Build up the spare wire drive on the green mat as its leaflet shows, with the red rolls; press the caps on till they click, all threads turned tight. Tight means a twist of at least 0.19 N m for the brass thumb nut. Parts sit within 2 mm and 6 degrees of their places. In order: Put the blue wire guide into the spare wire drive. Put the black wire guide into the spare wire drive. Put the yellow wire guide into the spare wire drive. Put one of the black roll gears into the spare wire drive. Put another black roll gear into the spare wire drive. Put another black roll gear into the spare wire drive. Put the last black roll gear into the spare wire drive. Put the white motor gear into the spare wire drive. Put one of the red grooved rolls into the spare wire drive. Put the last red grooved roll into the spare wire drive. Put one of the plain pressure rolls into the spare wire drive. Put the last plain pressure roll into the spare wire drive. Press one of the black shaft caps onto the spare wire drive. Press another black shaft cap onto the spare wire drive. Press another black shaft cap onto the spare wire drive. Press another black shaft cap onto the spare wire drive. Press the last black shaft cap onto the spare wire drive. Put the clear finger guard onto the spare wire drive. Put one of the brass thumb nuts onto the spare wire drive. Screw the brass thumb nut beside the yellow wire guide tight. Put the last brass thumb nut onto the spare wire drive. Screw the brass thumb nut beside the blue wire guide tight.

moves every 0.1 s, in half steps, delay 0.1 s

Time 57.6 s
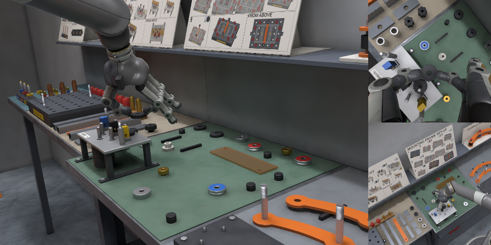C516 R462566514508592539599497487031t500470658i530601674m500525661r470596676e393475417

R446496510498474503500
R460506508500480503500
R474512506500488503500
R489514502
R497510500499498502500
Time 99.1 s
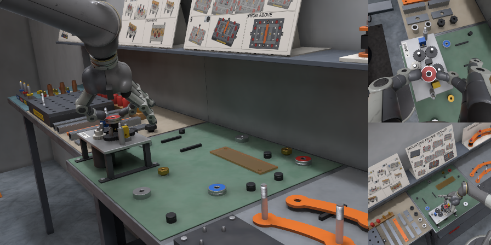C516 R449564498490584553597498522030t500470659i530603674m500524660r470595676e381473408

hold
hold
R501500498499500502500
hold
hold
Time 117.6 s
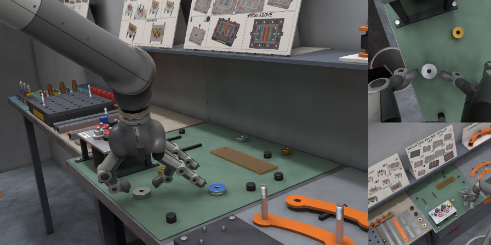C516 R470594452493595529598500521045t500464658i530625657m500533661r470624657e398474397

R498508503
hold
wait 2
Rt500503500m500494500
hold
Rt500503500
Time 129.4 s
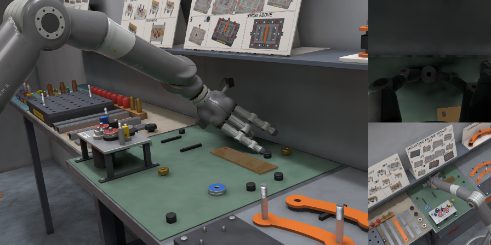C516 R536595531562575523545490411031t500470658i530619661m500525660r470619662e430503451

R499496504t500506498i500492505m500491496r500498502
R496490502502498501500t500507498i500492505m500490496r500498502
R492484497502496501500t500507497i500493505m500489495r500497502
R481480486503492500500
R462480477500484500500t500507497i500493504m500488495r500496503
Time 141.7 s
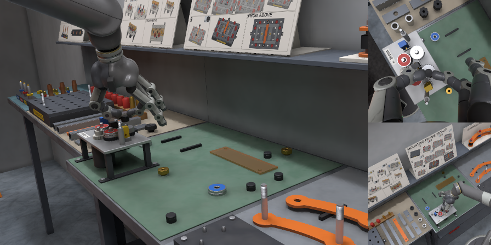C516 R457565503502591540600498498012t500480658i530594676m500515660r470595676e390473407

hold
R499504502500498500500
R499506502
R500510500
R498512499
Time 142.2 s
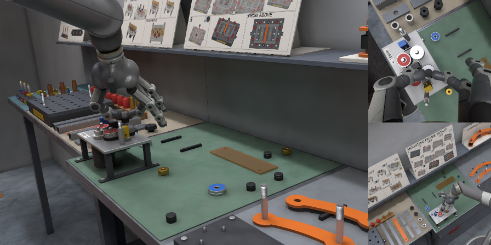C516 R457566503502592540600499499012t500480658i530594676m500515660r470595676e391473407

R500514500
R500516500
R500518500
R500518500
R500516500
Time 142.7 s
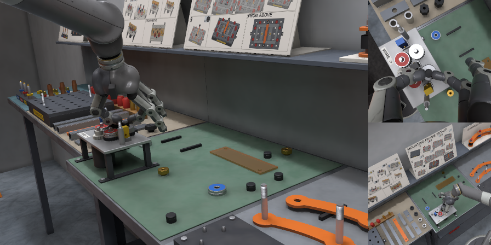C516 R457569503502591541600498499012t500479658i530594676m500515660r470595676e392473407

hold
hold
R500506500
R500500500
R500496500
R500494500
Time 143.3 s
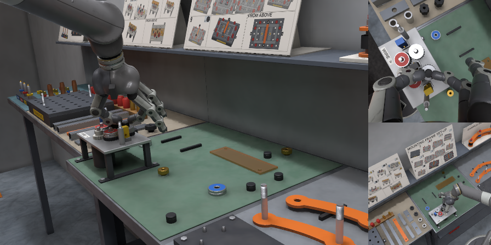C516 R457569503502592540600499499012t500479658i530594676m500515660r470595676e392473407

R500494500
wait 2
Rt500505497m500493496
Rt500500499m500500499
Rt500498500m500502500
Rt500497500m500503500
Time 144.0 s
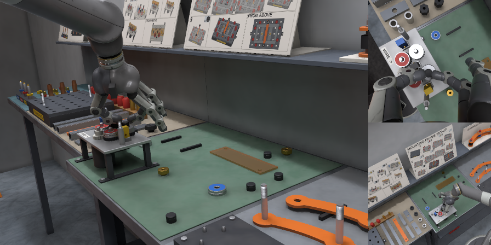C516 R457569503502591540600498499012t500479658i530594676m500515661r470595676e392473407

Rt500496500i500502499m500505500r500502499
Rt500499500i500516492m500505500r500515492
Ri500520489r500517491
Rr500516490
R500496500i500516489r500515490
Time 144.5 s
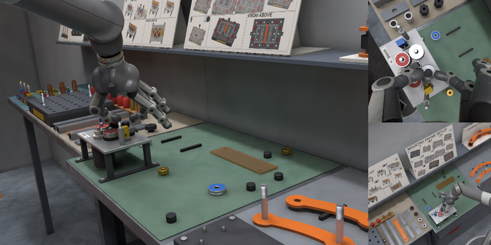C516 R457568503502591540600499499020t500477658i530610668m500520661r470609669e392473407

R500486497t500501500r500513491
R507476487i500509493r500509493
R514466473499498502500r500504496
R525464452496498502500i500502498r500503497
R536472430494496501500r500504496
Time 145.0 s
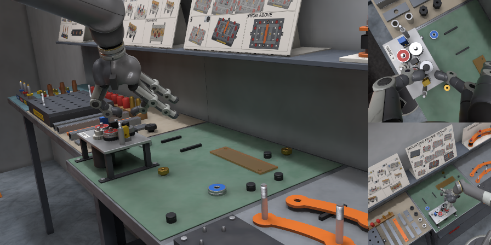C516 R460562499501592540600499500019t500478658i530624658m500521661r470621660e389473407

R540486415494494501500r500503497
R543500407494494501500
R538514407494492501500
R534526406494490501500r500503497
R530534408494490501500
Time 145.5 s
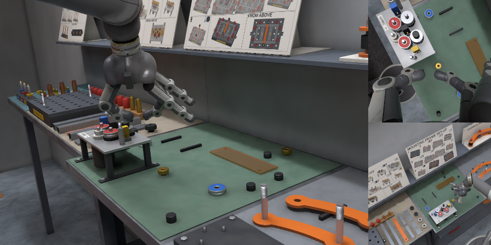C516 R470562475499593536600499506019t500478658i530624657m500521661r470620661e386473406

R527540411496490502500r500503497
R527544411494490501500r500503497
R525548412496488499500r500503497
R525546412496488499500r500503497
R526544413496488499500r500503497
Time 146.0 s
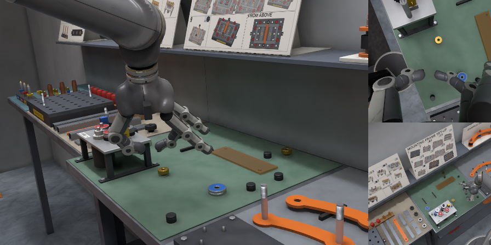C516 R477573450495594533599500517019t500478658i530624657m500521661r470617663e391473403

R526544413496488499500r500504496
R526542413496488499500e540508469
R525536422496490499500r500506495
R524530433497492500500
R516524455497494500500
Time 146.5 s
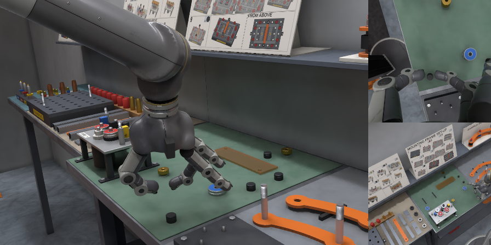C516 R484585427492595529596500527019t500478658i530624657m500521661r470616664e401475396

R511516471r500505496
R503508485498498499500r500505496
R501504496r500505496
Rr500504496
Rr500503497
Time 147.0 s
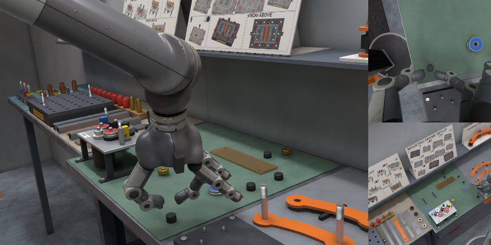C516 R486588421491595528595500530019t500478658i530624657m500521661r470622659e406476393

hold
hold
R502504501t500497500m500503500
R503510502
R504522505
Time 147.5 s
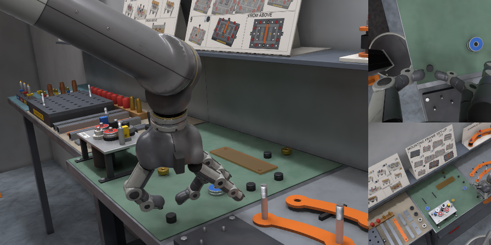C516 R487589421491596528595500530022t500477658i530624657m500522661r470624657e406476393

R501530508m500501499
R499526509498502499500
R498516506
R498508503
hold
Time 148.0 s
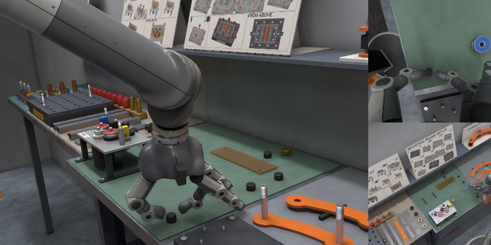C516 R487594423491596528596500529025t500475658i530624657m500523660r470625657e409477392

hold
hold
Rt500506500m500495500
hold
hold
Rt500503500m500495500
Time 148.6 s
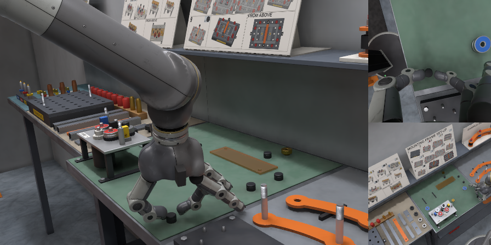C516 R487595423491596528596500529017t500479658i530624657m500519660r470625657e409477392

Rt500503500m500495500
Rt500503500m500495500
Rt500499499m500499499
Rt500502498i500497502m500495497r500497503
Rt500505496i500493506m500490494r500493506
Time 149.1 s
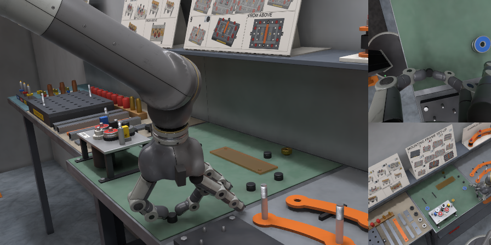C516 R487595423491596528596500529012t500481659i530624657m500516660r470625657e409477392

R500500500t500508495i500493506m500487493
Ri500492506r500492506
R500498500t500509495i500492506m500486493r500492506
R500496500i500492506r500492506
R500492500i500492505r500492505
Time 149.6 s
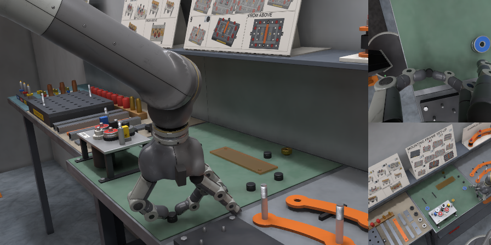C516 R487594423492596528596500529012t500480658i530613666m500516660r470615665e409477392

R499490502i500492505r500492505
R496484505i500492505r500492505
R494476518i500492505r500492505
R489466536500504500500r500492505
R482460556500506500500
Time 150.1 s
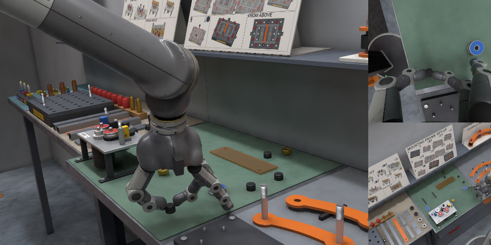C516 R486590425492596528596500529012t500480658i530601674m500516660r470603673e407476394

R475456576500508500500
R472454586502510501500
R470454589502510501500
R470454589500510500500
R470454592500510500500
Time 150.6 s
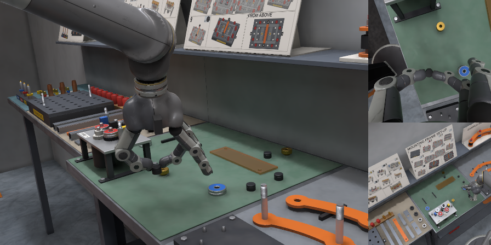C516 R479577447494596528598500520012t500480659i530599675m500516660r470599675e397474401

R471452590502510501500
R470452589502512501500
R468454588502512501500
R464458590502512501500
R464462590500512500500
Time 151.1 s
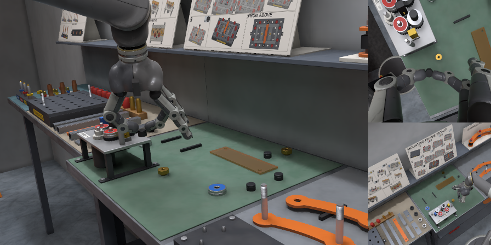C516 R471564472497596528600501509012t500480659i530599675m500516660r470599675e390473405

R460470592500514500500
R456480594503514500500
R455490593503514500500
R452500594501516498500
R450510592501516498500
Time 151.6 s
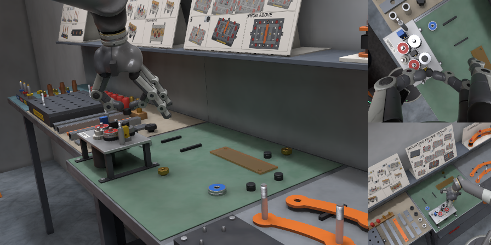C516 R459559498501596528600500495012t500480659i530599675m500516660r470599675e391473408

R454518580502514501500e537506510
R463522565502512501500e537508510
R477522545503510500500e526506512
R483520527
R492514511501502498500
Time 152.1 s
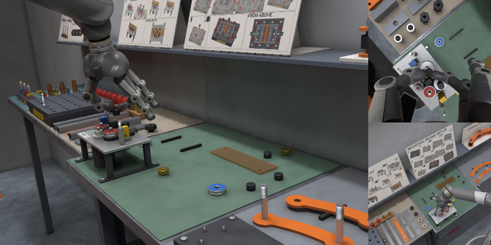C516 R449564516504596528599501484012t500480659i530599675m500516660r470599675e400475411

hold
hold
hold
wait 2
R500502500
R498506499
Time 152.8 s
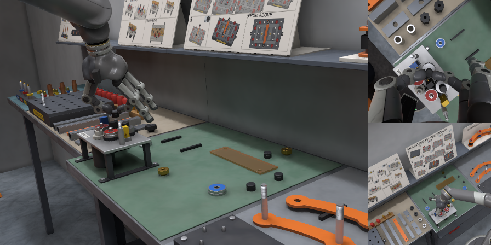C516 R449565517505596529599500483012t500480659i530599675m500516660r470599675e401475412

R498510499
R500512500
R500516500
R500518500
R500520500
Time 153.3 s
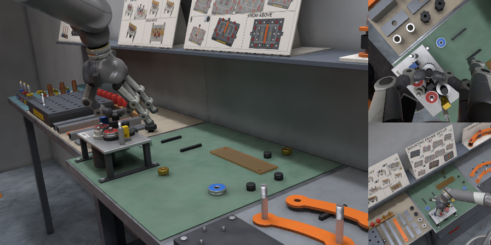C516 R449568517505596529599500483012t500480658i530599675m500516660r470599675e402475412

R500516500
R501516498
hold
hold
R501506498
R500498500
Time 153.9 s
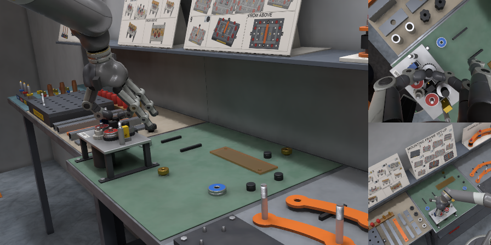C516 R449570517505596529599500483012t500480658i530599675m500516659r470599675e402475412

R500494500
R500492500
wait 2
Rt500507496m500490494
Rt500502499m500496498
Rt500499500m500501500
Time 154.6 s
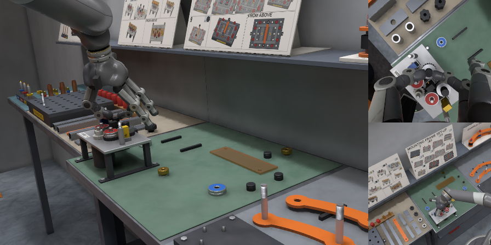C516 R449569517505596529599500483012t500480659i530599675m500515661r470599675e402475412

Rt500498500m500503500
Rt500496500m500504500
Rt500497500i500508495m500505500r500509495
Ri500514491r500515491
Rt500500499i500519487r500519487
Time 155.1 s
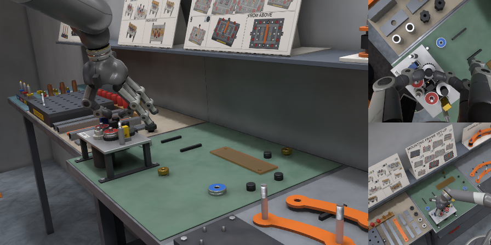C516 R449568517505596529599500483018t500477659i530600674m500519661r470600674e402475412

R500500500i500516489r500516488
R502492497i500512491
R507482493i500507494r500507494
R522476479
R540478465i500503497
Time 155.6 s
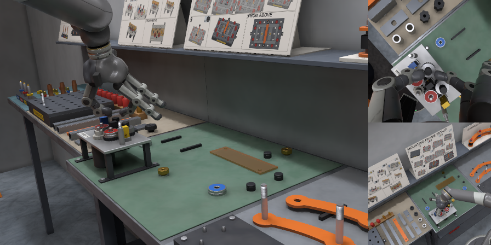C516 R449566516505596529599500483020t500477658i530622659m500520660r470622659e401475412

R560486452499498502500
R572496441499496502500r500501499
R580506434500494500500
R579510432500494500500i500504496e527506480
R579516432500492500500
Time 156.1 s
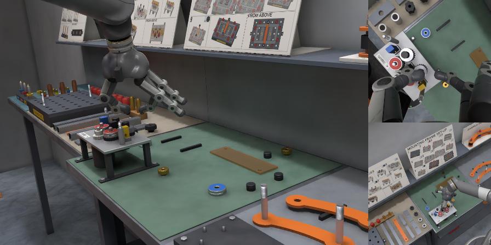C516 R466564502504596529599500486020t500477658i530622660m500521660r470624657e401475408

R581522433500490500500
R579526436500486500500i500503497
R577528435498484499500
R577532435498482499500
R574532435500480500500e567528469
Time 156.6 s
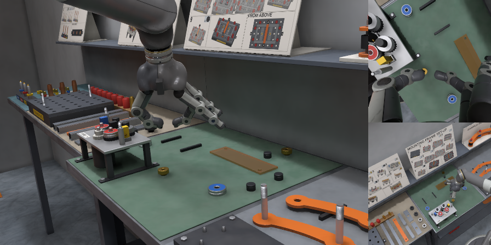C516 R488570484500596529600500498020t500477658i530621660m500521660r470625657e414478403

R575534434500478500500i500503497
R577536435500476500500
R576534436498476499500
R574532435498478499500i500503497
R574530435500480500500
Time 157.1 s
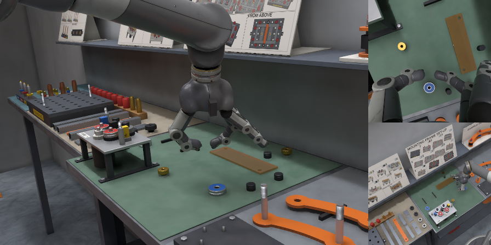C516 R509579465494596529598501520020t500477658i530620661m500521660r470625657e432488395

R573528437500482500500
R564524445498484499500i500503497
R549520456498488499500e539538484
R531514471498492499500i500503497
R519510481i500507494
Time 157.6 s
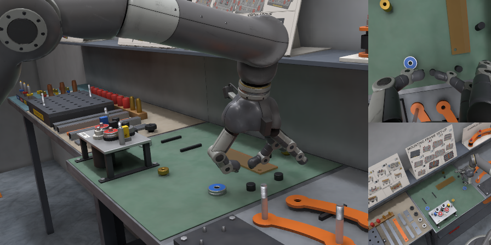C516 R526586450489596527593501536020t500477658i530618663m500521660r470625657e447500390

R506506495501498498500
R502502501i500508493
Ri500503497
hold
hold
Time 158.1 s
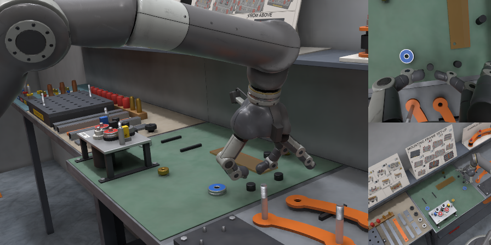C516 R529588447489596527593500538020t500477658i530625657m500521660r470625657e449502388

hold
R500504503t500497500m500503500
R501510506
R500522510
R499530512
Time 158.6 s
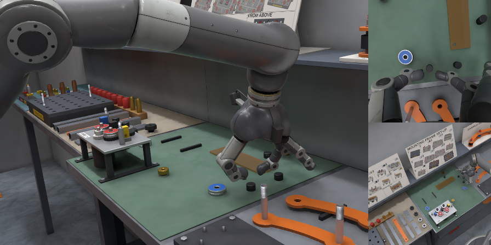C516 R529589448489596527593500538024t500475658i530625657m500523661r470625657e449502389

R499528509
R499518504
R499508502
hold
hold
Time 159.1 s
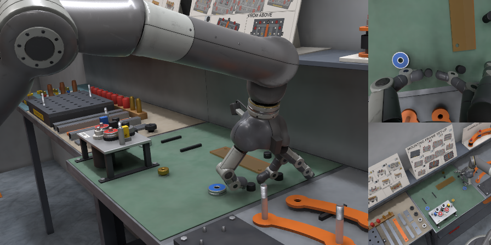C516 R529595450489596527593500538026t500474658i530625657m500523661r470625657e451504389

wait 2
Rt500506500m500495500
hold
Rt500506500m500494500
Rt500504500m500494500
Rm500494500
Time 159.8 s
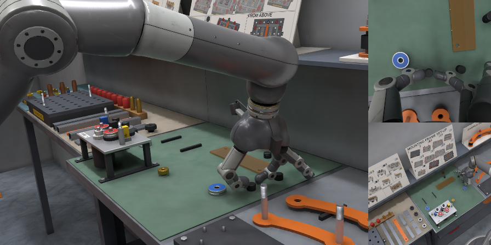C516 R529595450489596527593500538015t500480658i530625657m500518661r470625657e451504389

Rt500503500m500494500
Rt500500499m500497498
Rt500503497i500495504m500492495r500495505
Rt500506495i500493506m500487492r500493506
Rt500508495i500493506m500487492r500493506
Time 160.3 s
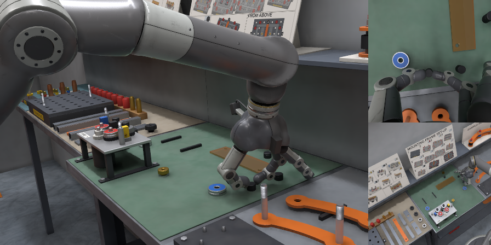C516 R529595450489596527593500538012t500480658i530622659m500515661r470623659e451504389

Rt500509495i500492506m500486492r500492506
R500498500i500492506r500492506
R500496500i500492506r500492506
R499494502i500492505r500492505
R499492502i500492505r500492505
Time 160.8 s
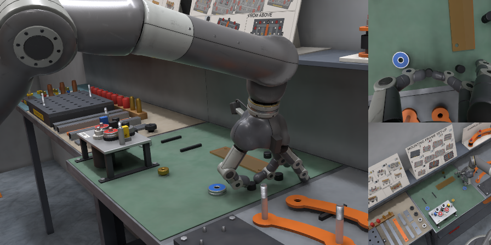C516 R529594450489596527593500538012t500480658i530611668m500515660r470613666e450504389

R496488502i500492505r500492505
R492484504i500492505r500492505
R479476515r500492505
R464470526500502500500
R444468536
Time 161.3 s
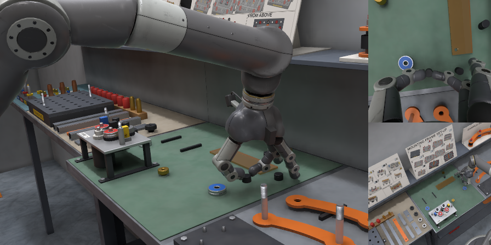C516 R526589452489596527593500538012t500480658i530600675m500515660r470602674e448501390

R433468545499504502500
R426466550499506502500e449458512
R424462554500508500500e446458513
R425460552500510500500e444460516
R427456553500512500500e441462519
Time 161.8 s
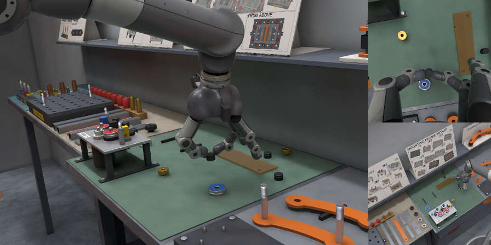C516 R507580465491596527595500532012t500480658i530599675m500515660r470600675e435490393

R430454553500512500500
R428452551500514503500
R428454551500516503500
R426456550502516501500
R422460550500516500500
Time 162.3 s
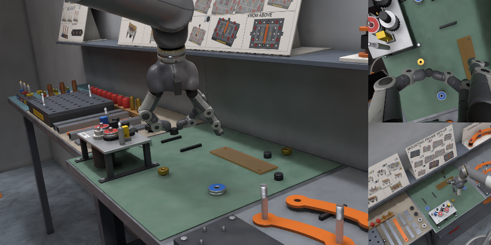C516 R487567479494596528598500518012t500480658i530599675m500515660r470599675e417480399

R418468544500518500500
R415478542502518501500
R413484541500516503500
R413494538499514502500
R415504535500514500500
